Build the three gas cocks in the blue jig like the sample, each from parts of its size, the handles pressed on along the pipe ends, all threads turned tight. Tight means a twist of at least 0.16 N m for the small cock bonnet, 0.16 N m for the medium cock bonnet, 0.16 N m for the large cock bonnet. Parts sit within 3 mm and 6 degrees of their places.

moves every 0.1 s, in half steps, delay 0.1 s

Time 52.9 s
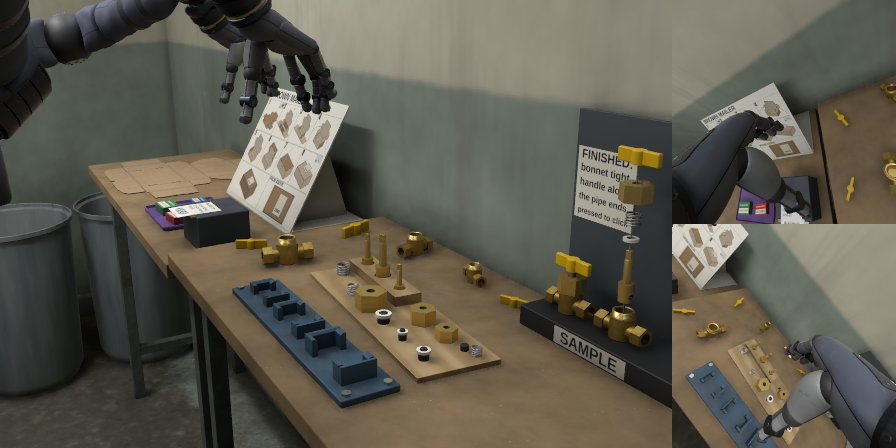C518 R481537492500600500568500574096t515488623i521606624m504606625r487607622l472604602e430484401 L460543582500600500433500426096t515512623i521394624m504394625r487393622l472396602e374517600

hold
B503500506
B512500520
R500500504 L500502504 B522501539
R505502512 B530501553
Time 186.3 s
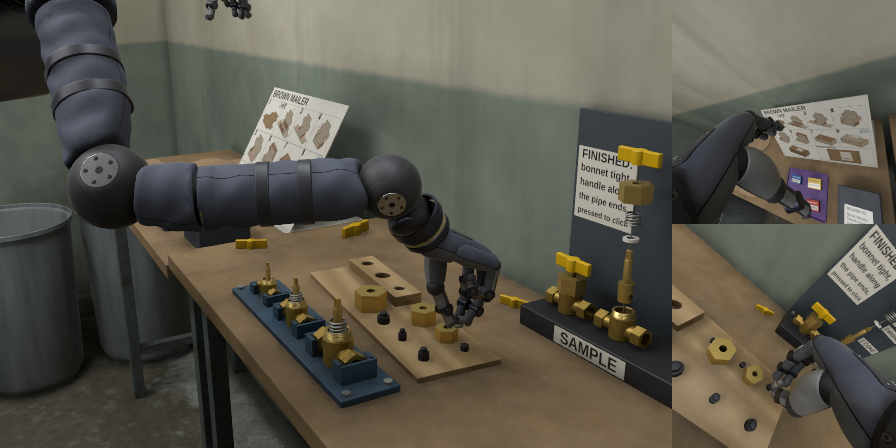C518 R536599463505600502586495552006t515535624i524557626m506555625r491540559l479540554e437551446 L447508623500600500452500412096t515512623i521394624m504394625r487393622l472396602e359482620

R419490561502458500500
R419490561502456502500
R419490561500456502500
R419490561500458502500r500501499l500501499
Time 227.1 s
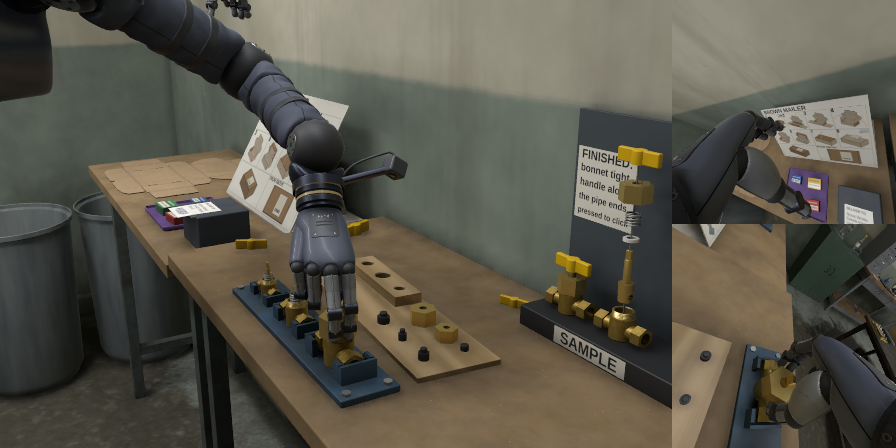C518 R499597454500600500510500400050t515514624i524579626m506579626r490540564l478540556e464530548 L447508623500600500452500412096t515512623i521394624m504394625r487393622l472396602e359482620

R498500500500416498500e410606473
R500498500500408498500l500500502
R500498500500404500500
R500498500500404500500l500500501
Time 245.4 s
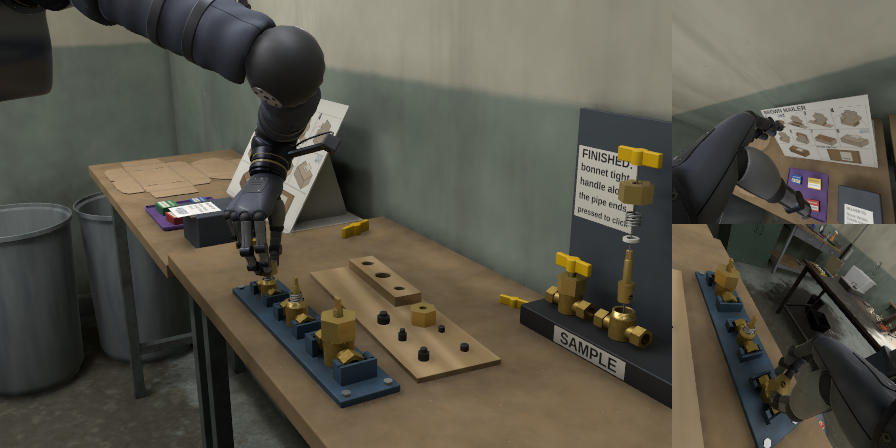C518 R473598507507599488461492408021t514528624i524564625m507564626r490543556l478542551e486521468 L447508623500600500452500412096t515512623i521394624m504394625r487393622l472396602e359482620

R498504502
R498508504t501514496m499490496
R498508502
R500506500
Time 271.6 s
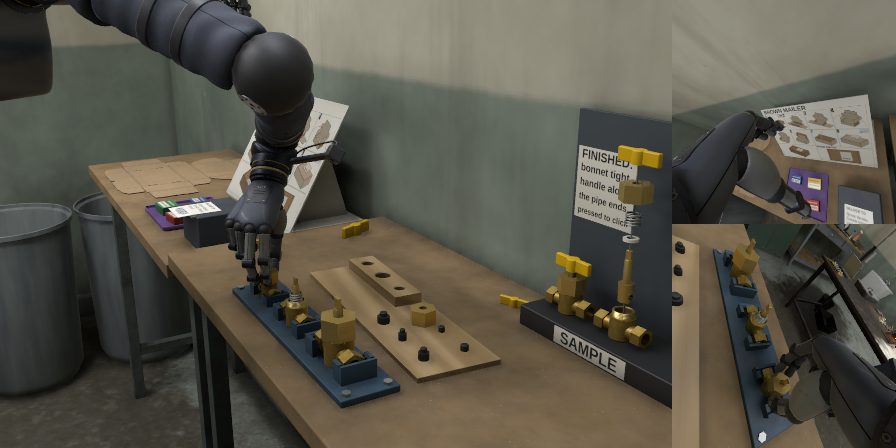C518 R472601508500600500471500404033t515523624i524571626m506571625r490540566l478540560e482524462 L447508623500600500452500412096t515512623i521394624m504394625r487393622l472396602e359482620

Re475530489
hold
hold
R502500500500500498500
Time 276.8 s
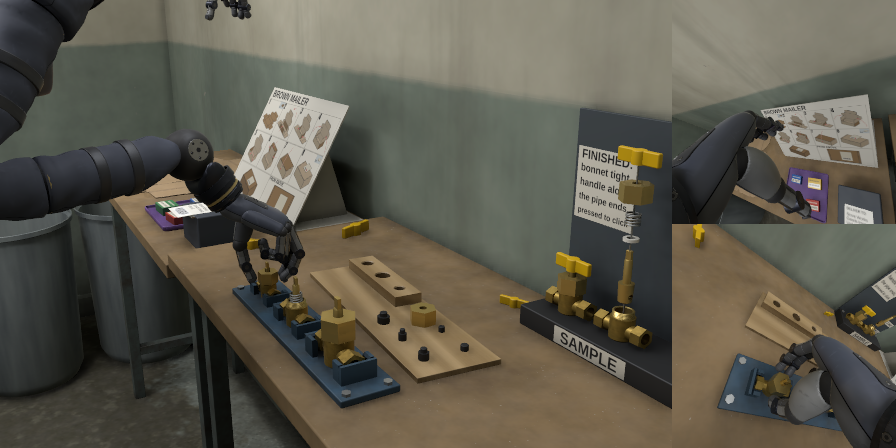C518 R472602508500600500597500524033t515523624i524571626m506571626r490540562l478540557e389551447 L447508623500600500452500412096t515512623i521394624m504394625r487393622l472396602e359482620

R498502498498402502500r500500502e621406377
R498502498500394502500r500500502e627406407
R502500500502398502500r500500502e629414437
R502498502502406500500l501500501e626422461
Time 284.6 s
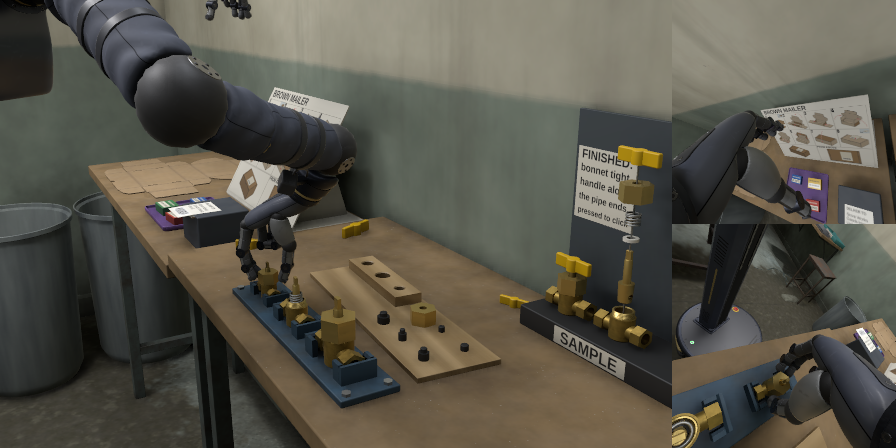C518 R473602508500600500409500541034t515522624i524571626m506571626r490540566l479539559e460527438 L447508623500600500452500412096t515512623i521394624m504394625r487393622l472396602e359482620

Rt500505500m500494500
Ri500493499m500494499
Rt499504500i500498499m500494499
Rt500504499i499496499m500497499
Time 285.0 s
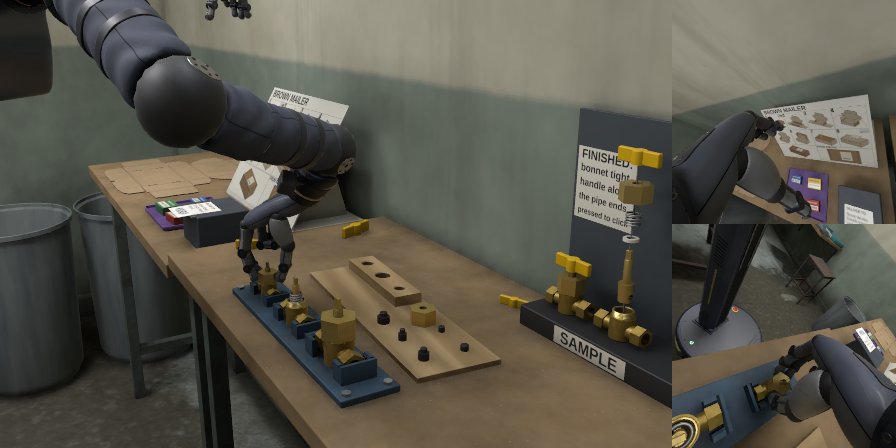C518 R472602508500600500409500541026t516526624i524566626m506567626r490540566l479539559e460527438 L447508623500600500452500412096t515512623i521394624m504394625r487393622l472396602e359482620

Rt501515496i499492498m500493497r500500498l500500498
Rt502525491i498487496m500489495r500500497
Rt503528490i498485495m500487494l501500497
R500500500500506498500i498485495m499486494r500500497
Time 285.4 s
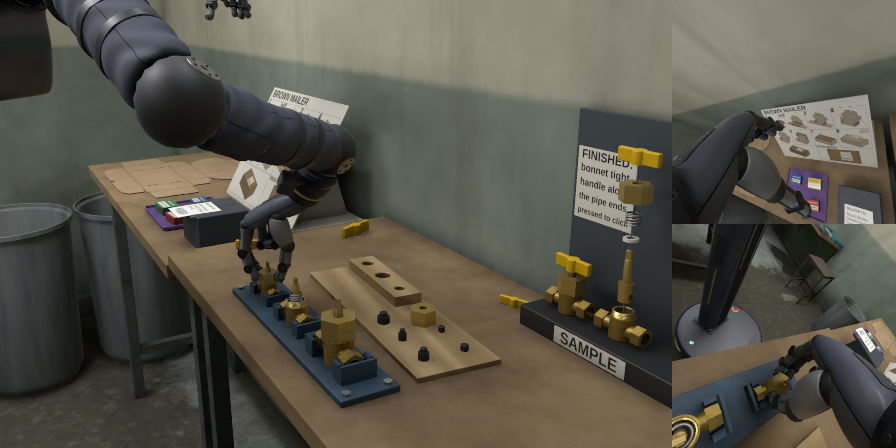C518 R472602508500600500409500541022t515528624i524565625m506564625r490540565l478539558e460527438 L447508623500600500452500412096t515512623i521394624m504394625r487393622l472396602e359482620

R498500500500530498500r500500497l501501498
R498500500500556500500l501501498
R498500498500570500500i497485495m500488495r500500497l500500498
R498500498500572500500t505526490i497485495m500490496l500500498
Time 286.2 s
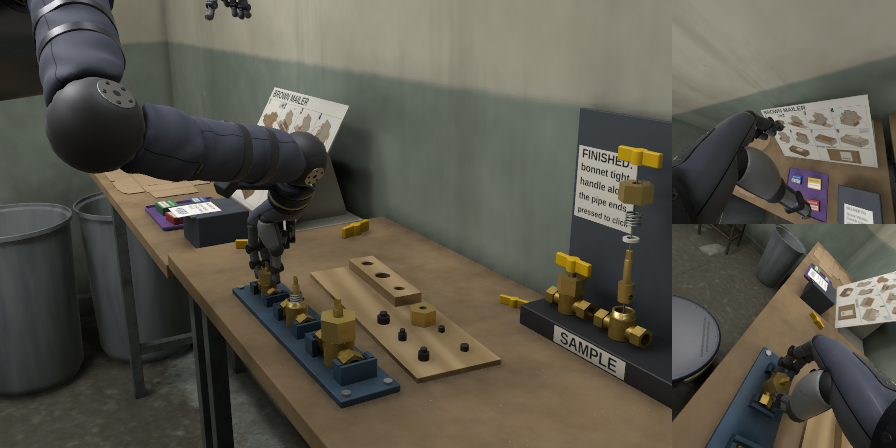C518 R473602508500600500459500591018t511530623i525563625m505562625r490540559l479540553e438531429 L447508623500600500452500412096t515512623i521394624m504394625r487393622l472396602e359482620

R498500500500562500500
R498500502500562498500t513525491i496485495r500501499l500501499
R498498502500562498500e417530513
R498498500500558500500t515525491r500502499
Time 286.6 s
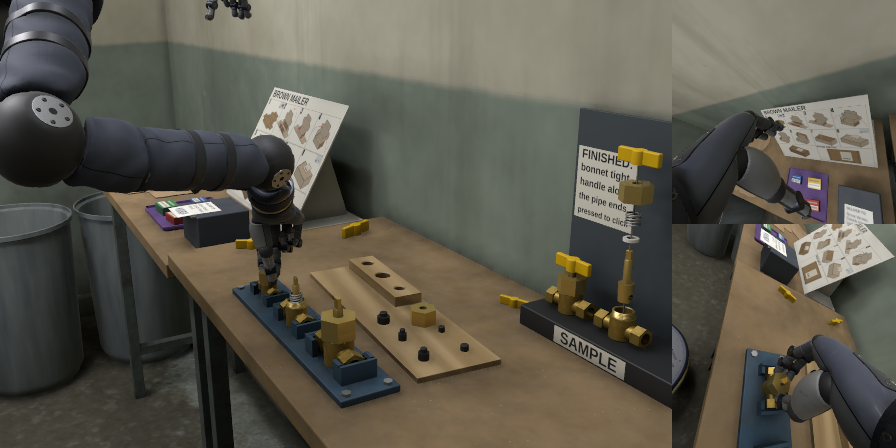C518 R473602508500600500504500600017t508531623i525563625m505562624r490541557l478542551e423534427 L447508623500600500452500412096t515512623i521394624m504394625r487393622l472396602e359482620

R498498500500538500500t516526491
Rt517526490
Rt519526490
hold
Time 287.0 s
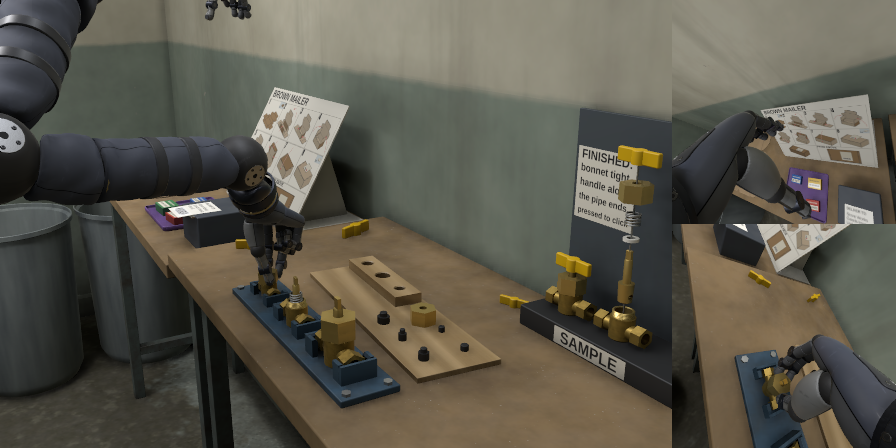C518 R472602508500600500531500595017t507531623i524562625m505562625r490543556l478542551e412539430 L447508623500600500452500412096t515512623i521394624m504394625r487393622l472396602e359482620

Rt521526489
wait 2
Rt512514497i498492498m500494498
Rt499500500i500499500m500499500
Rt500499500i500501500m500502500
R498500500t500498500i500503500m500503500
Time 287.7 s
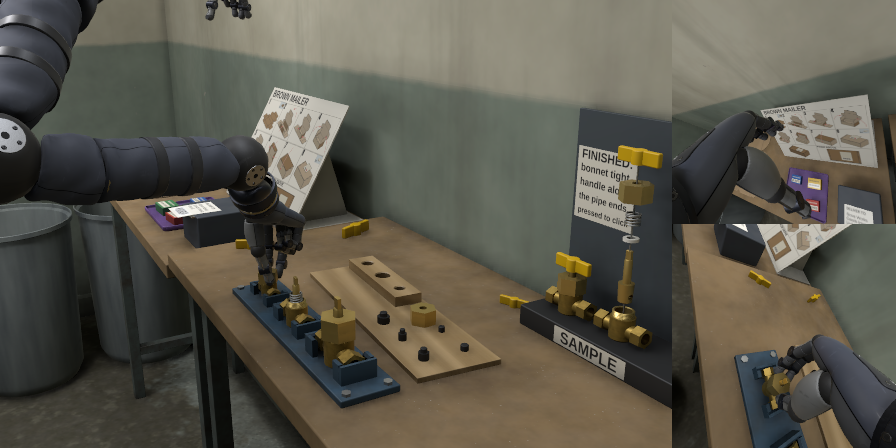C518 R473602508500600500530500595017t507530623i525563626m505562625r490543556l478542551e412539430 L447508623500600500452500412096t515512623i521394624m504394625r487393622l472396602e359482620

Rt502497500i500504500m500504500
Rt504492500i499508499m500508500r500499502l500499501
Rt507487501i499511500m500511500r500497503l501497503
Rt507490501r500498506l500499504
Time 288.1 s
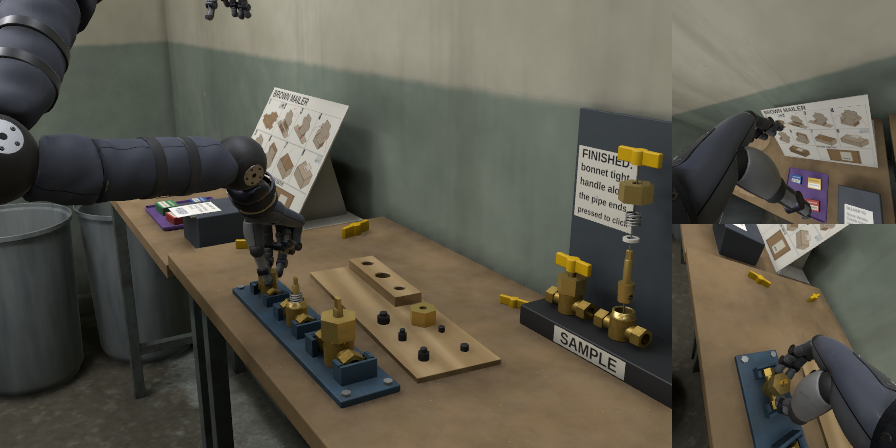C518 R472602508500600500531500595027t507526623i525568625m505568625r490543556l478542551e412539430 L447508623500600500452500412096t515512623i521394624m504394625r487393622l472396602e359482620

Rt505495501m501505500r500499504l500499503
Rr500500503l500499506
Rr500500502
Rr500500502
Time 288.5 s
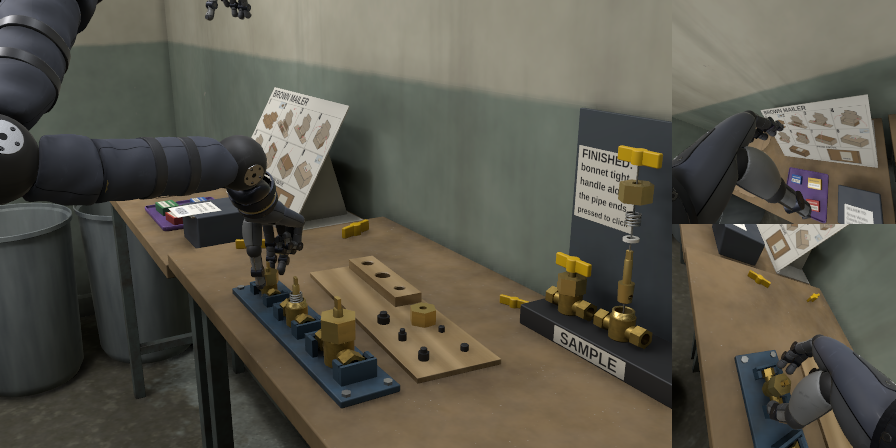C518 R472602508500600500531500595046t514516624i524577626m506577625r490540562l478540556e412539430 L447508623500600500452500412096t515512623i521394624m504394625r487393622l472396602e359482620

R500488500r500500502
R500470500r500500502
R500452500r500500502
R502442500500502500500l501500500e490502501
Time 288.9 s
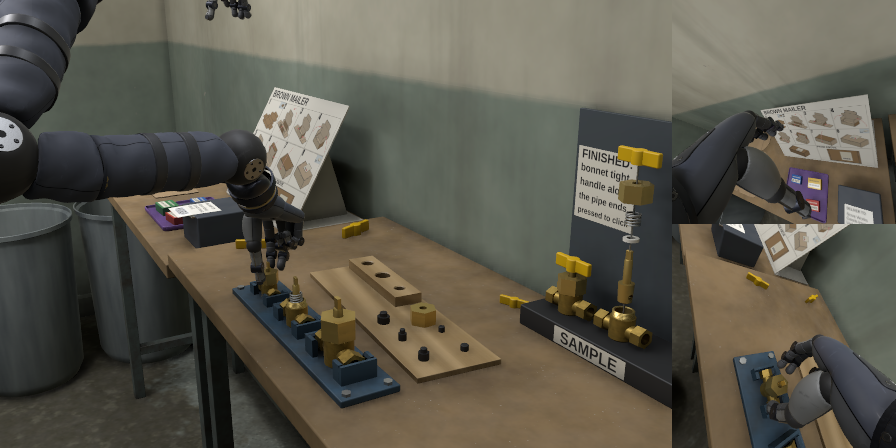C518 R473599508500600500532500595045t514516624i524577626m506577625r490540564l478539559e412538429 L447508623500600500452500412096t515512623i521394624m504394625r487393622l472396602e359482620

R523456489500516500500e481522519
R559486473500538500500r500500501e486534529
R584510461500552500500e498538532
R594520457500558500500e506544538
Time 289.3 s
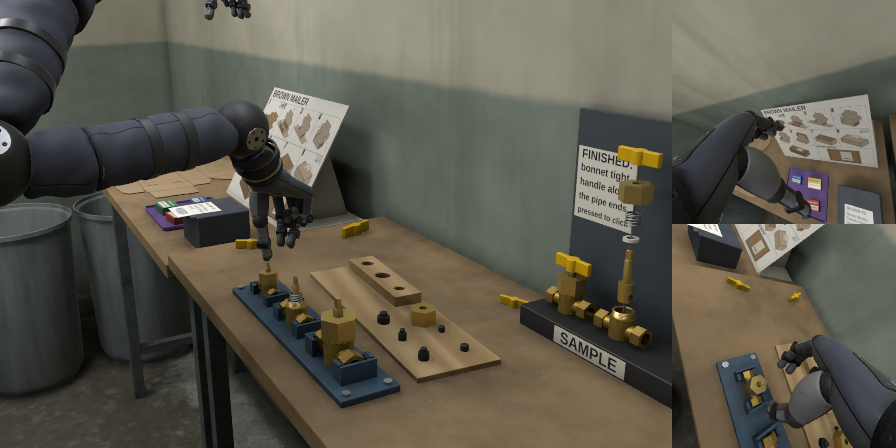C518 R476590506500600500540500592045t514516624i524577626m506577625r490540565l479539559e410541432 L447508623500600500452500412096t515512623i521394624m504394625r487393622l472396602e359482620

R596522455500560500500e514546543
R594520457500560500500e523548549
R594520457500560498500e529548554
R596520457498560498500e537546558
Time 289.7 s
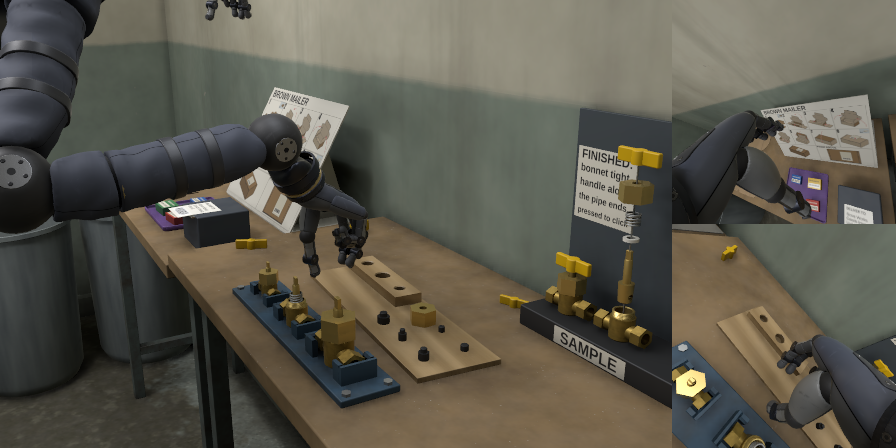C518 R499595496499600501578500562045t514516624i524577626m506577625r490540566l479539559e413551441 L447508623500600500452500412096t515512623i521394624m504394625r487393622l472396602e359482620

R594520457498560500500
R592520457498558498500
R580518463498550498500
R561512473498538498500
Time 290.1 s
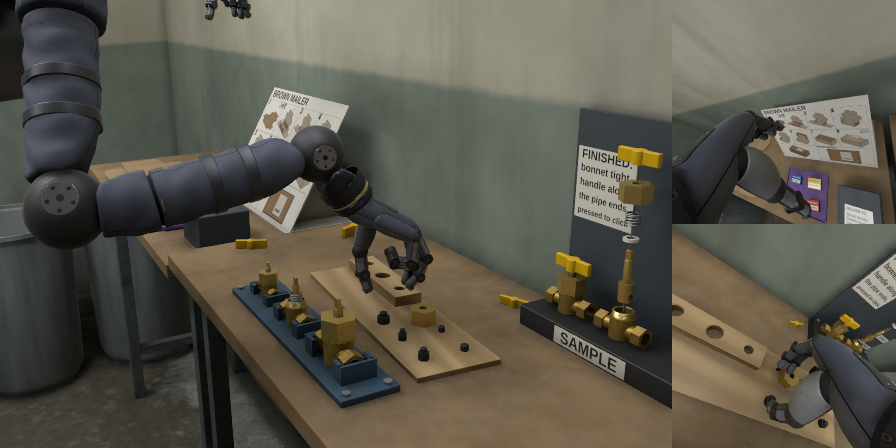C518 R520599487499600501598501522045t514516624i524577626m506577625r490540566l479539559e422560454 L447508623500600500452500412096t515512623i521394624m504394625r487393622l472396602e359482620

R537508484498524498500
R516502493t501500500
hold
R500498500500500500500
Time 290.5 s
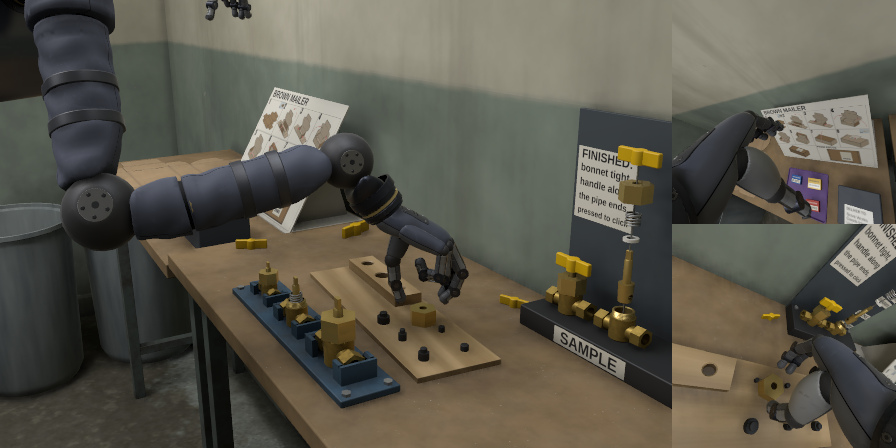C518 R529601484500600500600500503045t514516624i524577626m506577625r490540566l479539559e428562460 L447508623500600500452500412096t515512623i521394624m504394625r487393622l472396602e359482620

hold
hold
R500514500
R500526500
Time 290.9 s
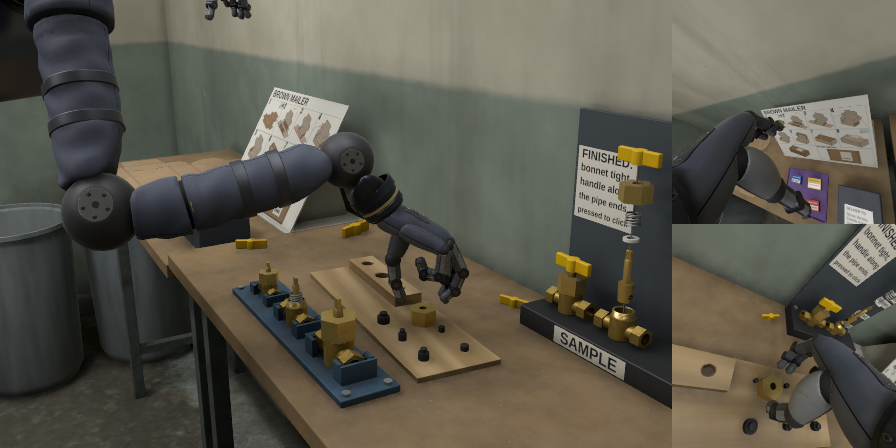C518 R529601483500600500600500503046t515516624i524577626m506577625r490540566l479539559e428562460 L447508623500600500452500412096t515512623i521394624m504394625r487393622l472396602e359482620

R500530500
R500526502
R498516500500502500500
R500506500
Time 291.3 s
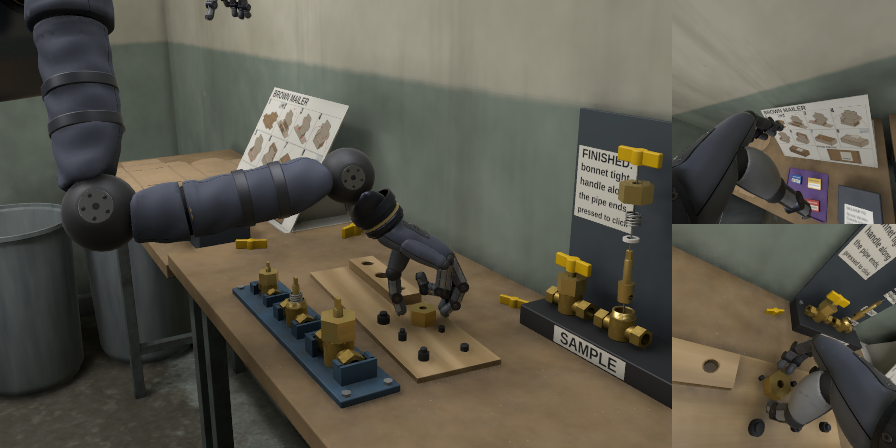C518 R529606483500600500600500503046t515516624i524577626m506577625r490540566l479539559e428563462 L447508623500600500452500412096t515512623i521394624m504394625r487393622l472396602e359482620

hold
hold
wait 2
Rt500505500i500495500m500496500
hold
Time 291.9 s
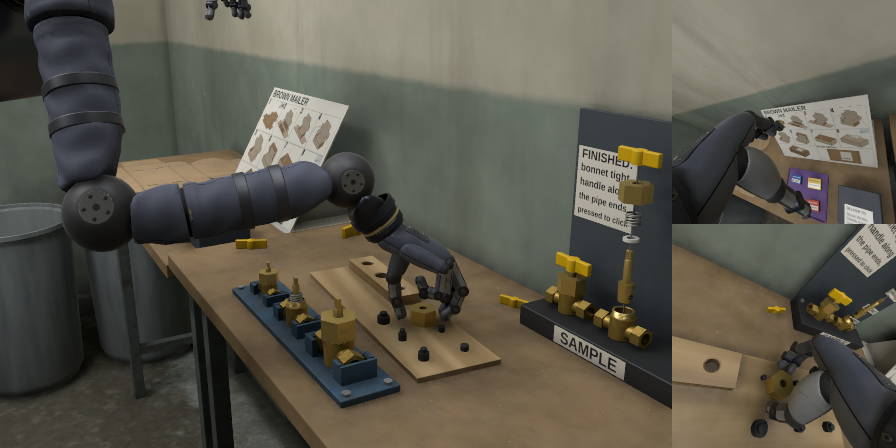C518 R529608484500600500600500502046t515516624i524577626m506577625r490540566l479539559e428563462 L447508623500600500452500412096t515512623i521394624m504394625r487393622l472396602e359482620

Ri500494500m500496500
Rt500504500i500494500m500496500
Rt500504500i500494500m500496500
Ri500494499m500496500
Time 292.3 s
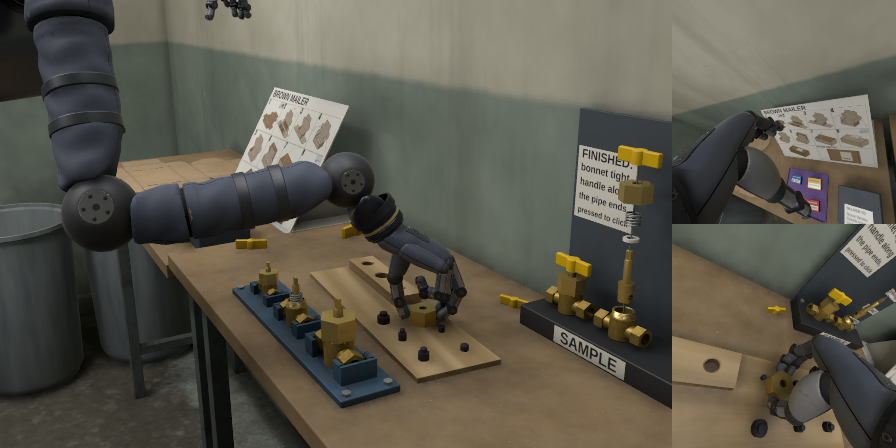C518 R529608484500600500600500502035t515521624i524570626m506572625r490540566l479539559e427563462 L447508623500600500452500412096t515512623i521394624m504394625r487393622l472396602e359482620

Rt500499500i500499499m500496500
Rm500495500
Rt500506499i499497500m500499500
Rt501516497i499492499m500497498r500500497l500501498
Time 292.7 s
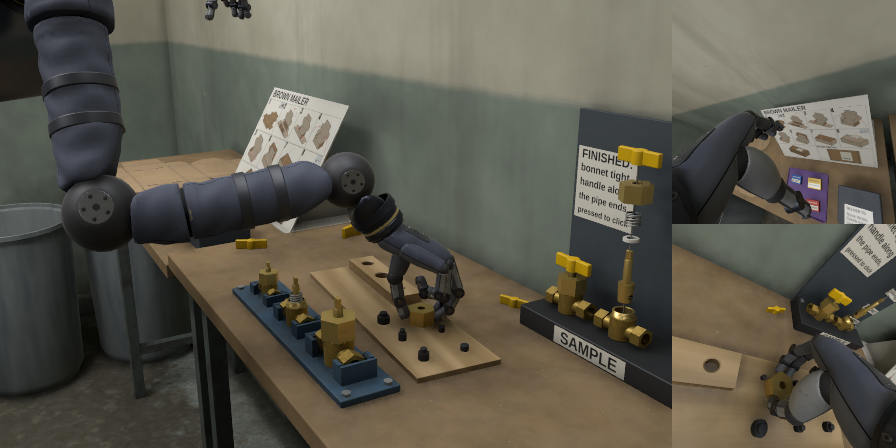C518 R529608484500600500600500502032t515521624i524568625m506567625r490540566l479539559e428563462 L447508623500600500452500412096t515512623i521394624m504394625r487393622l472396602e359482620

Rt502523494i499489498m499494497l500500497
Rt502522494i499489497m499491497r500500497l501500497
R500490500t502522494i498487496r500500497l501500498
R500474500l501501498
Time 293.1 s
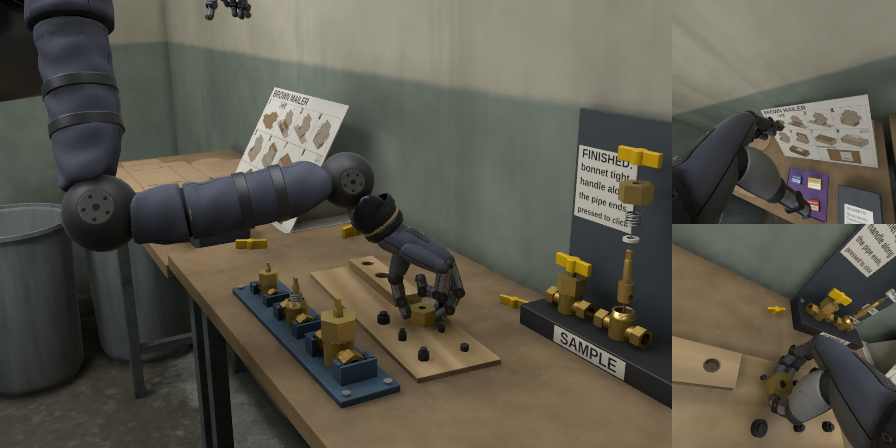C518 R529608484500600500600500502029t515524624i524567626m506568625r491540563l479539556e428563462 L447508623500600500452500412096t515512623i521394624m504394625r487393622l472396602e359482620

R494456500500496500500m500490496r500500497l500500498
R484440499500490500500r500500497l500500498
R464440500502478498500
R436460500506460498500m500491497r499501497l500501498
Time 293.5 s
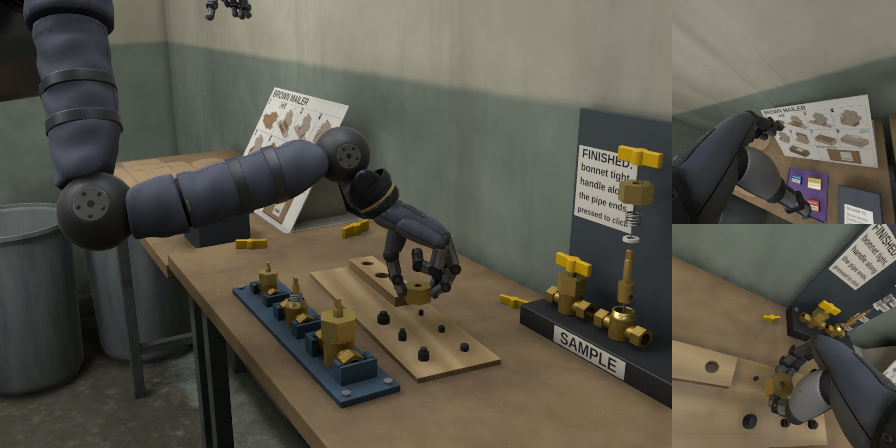C518 R527597483500600500600500507028t515524624i523567625m506568625r491540559l479539554e427562459 L447508623500600500452500412096t515512623i521394624m504394625r487393622l472396602e359482620

R416478499508446498500
R410482497510442497500
R410482499510444499500r500501499l500501499
R412482499508444502500
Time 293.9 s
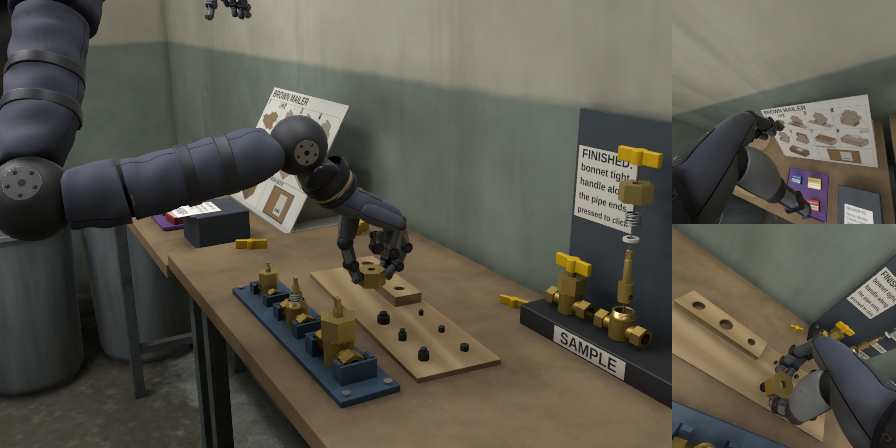C518 R511593483501600505592497540028t515524624i524567625m507568625r490541557l479540552e415554444 L447508623500600500452500412096t515512623i521394624m504394625r487393622l472396602e359482620

R414484499508444502500e455446452
R418484501510444501500t503522494r500501499l500501499e462454464
R428486500508452504500
R446490499506464504500
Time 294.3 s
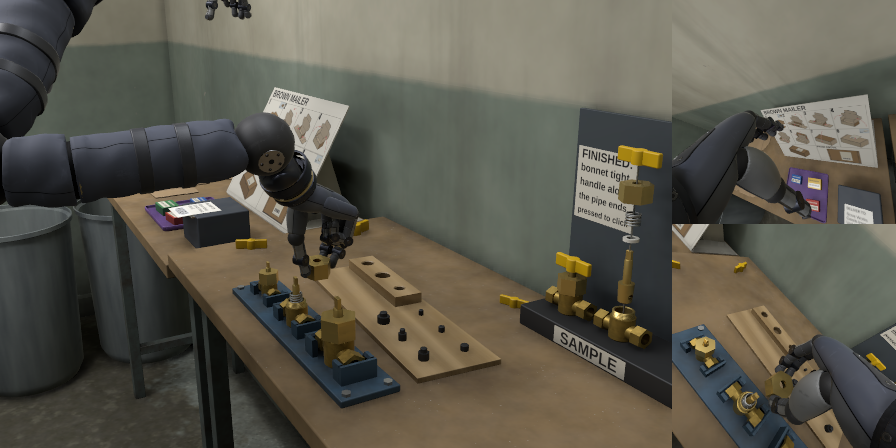C518 R490588483496599511564494577028t515524624i524567625m507568625r490542556l478542551e405542433 L447508623500600500452500412096t515512623i521394624m504394625r487393622l472396602e359482620

R466494500504478502500
hold
hold
hold
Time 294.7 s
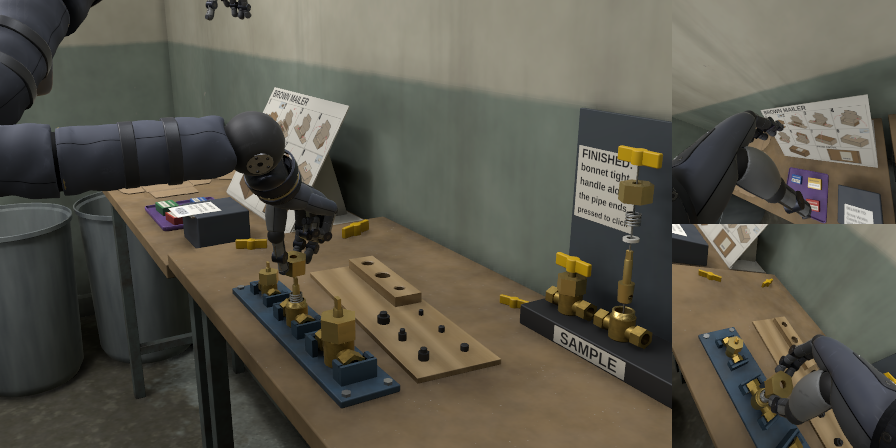C518 R484587483494599512553493584028t515524624i524567625m507568625r490542556l478542551e402538430 L447508623500600500452500412096t515512623i521394624m504394625r487393622l472396602e359482620

hold
R500508498500502500500
R500518498500504500500
R500520500500506502500
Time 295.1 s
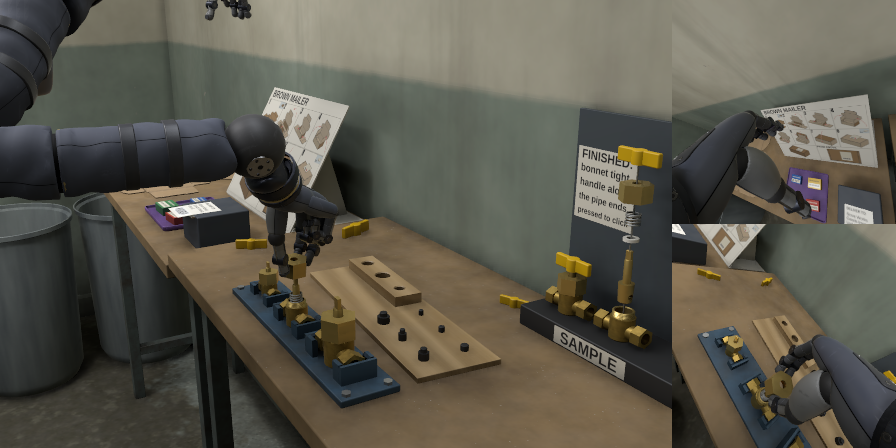C518 R484588483494599512554493584028t515524624i524567625m507568625r490542556l478542551e402538431 L447508623500600500452500412096t515512623i521394624m504394625r487393622l472396602e359482620

R500520500500506502500
R500520500500506500500
R500518500
R500512500498502500500
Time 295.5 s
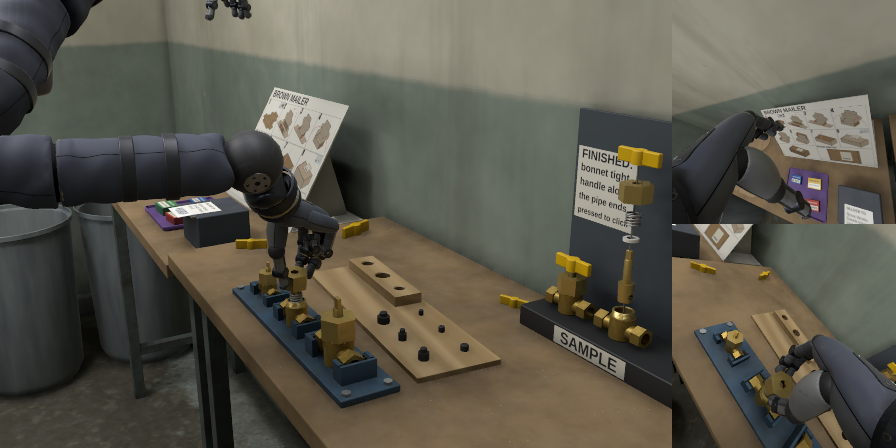C518 R485593483494599513558493581028t515524624i524567625m507568625r490542556l478542551e401540432 L447508623500600500452500412096t515512623i521394624m504394625r487393622l472396602e359482620

R500506500
R500504500
hold
R498502502
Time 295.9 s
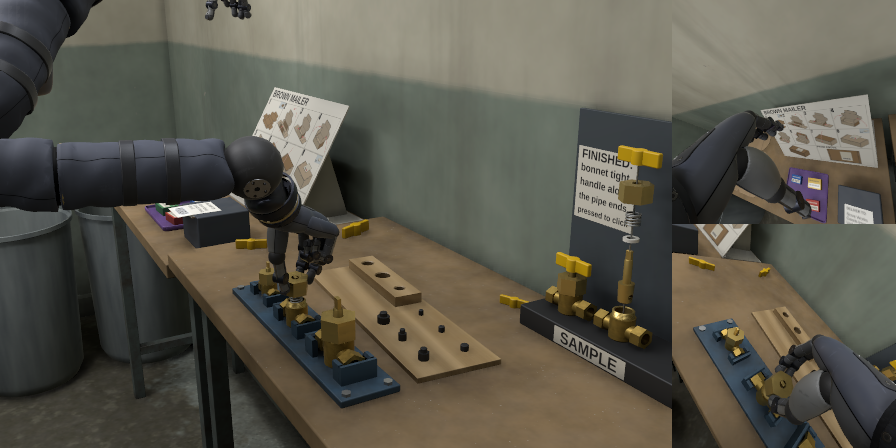C518 R485595483494599512558494581028t515524624i524567625m507568625r490542556l478542551e401541433 L447508623500600500452500412096t515512623i521394624m504394625r487393622l472396602e359482620

hold
R500506500
R502510496
R502510496
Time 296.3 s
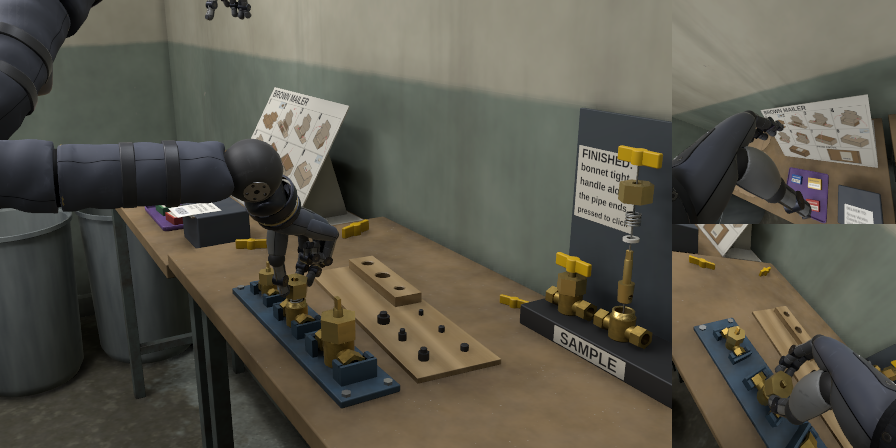C518 R484596483493599512558494581028t515524624i524567625m507568625r490542556l478542551e401541433 L447508623500600500452500412096t515512623i521394624m504394625r487393622l472396602e359482620

hold
R500504502
R498504502
R498504504496500498500
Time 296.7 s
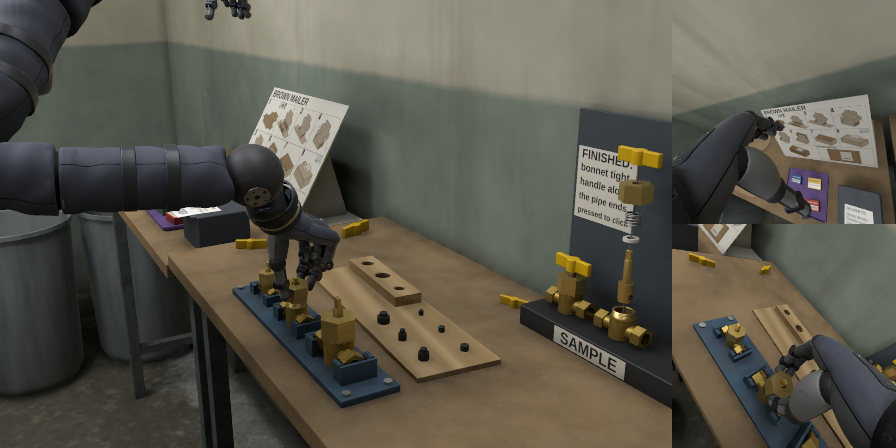C518 R485597483494599512558494581028t515524624i524567625m507568625r490542556l478542551e401542434 L447508623500600500452500412096t515512623i521394624m504394625r487393622l472396602e359482620

R496502506492500494500
R496502504488500493500
R498504502486500493500
R500508500488500495500
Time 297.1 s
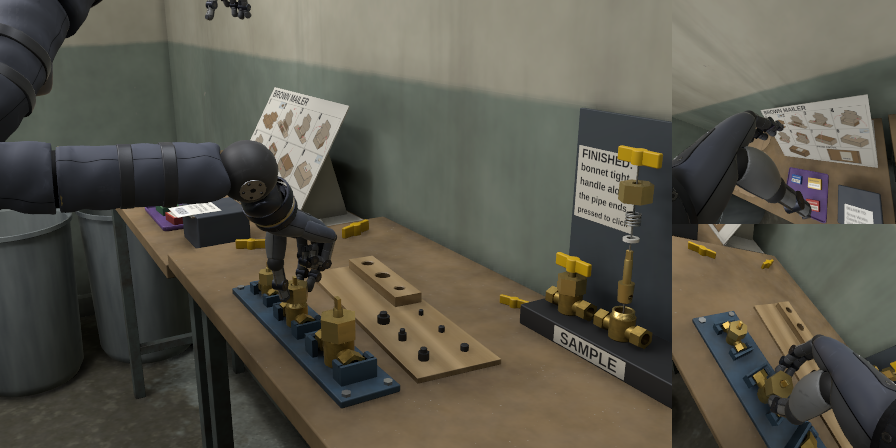C518 R484598483498600505558497581028t515524624i524567625m507568625r490542556l478542551e400542434 L447508623500600500452500412096t515512623i521394624m504394625r487393622l472396602e359482620

R500508498492500496500
hold
R500506498
hold
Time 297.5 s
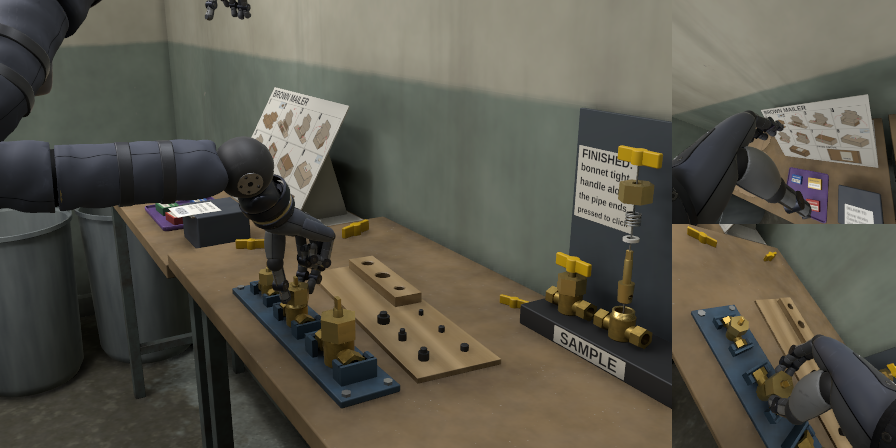C518 R485598483500600500558500582028t515524624i523567625m507568625r490542556l478542551e399542434 L447508623500600500452500412096t515512623i521394624m504394625r487393622l472396602e359482620

hold
R500506498500540502500
R500506498500578502500
R498506498498592500500e434548580
R498506498498594500500e452538571
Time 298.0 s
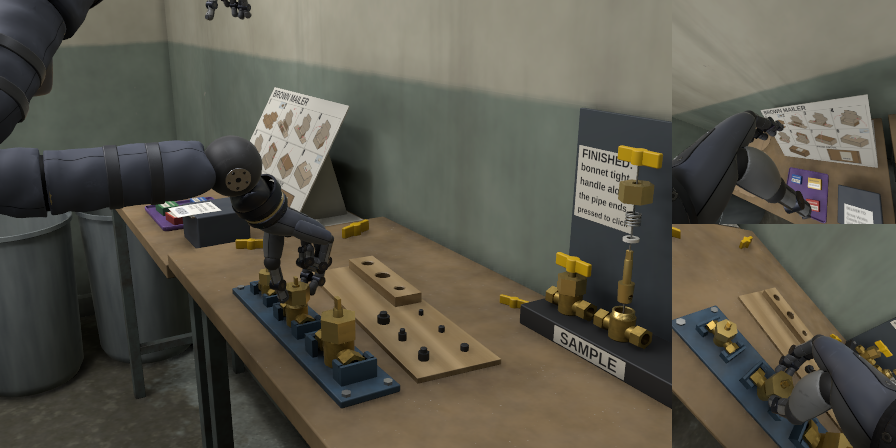C518 R485598483500600500573500569028t515524624i524566625m507567625r490542556l478542551e393547441 L447508623500600500452500412096t515512623i521394624m504394625r487393622l472396602e359482620

R500506496500594502500e468536568
R500506496500588502500e484536565
R498506498500556500500e492522540
R498504498
